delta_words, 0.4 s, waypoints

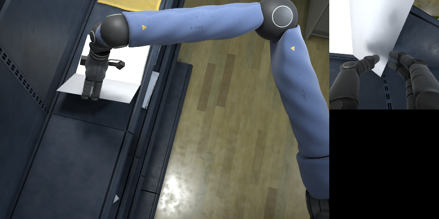R -262 1193 562, -31 93 -19, 3 -19 -98, 23, tips 0 -24 177, 15 22 178, -15 22 178. Camera 1687, -1 93 38, 100 1 0

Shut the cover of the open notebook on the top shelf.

R right 11 up 28 away 45 tipnear 9 cw 2 tipleft 1 open 1t500500500i500500501m500500500
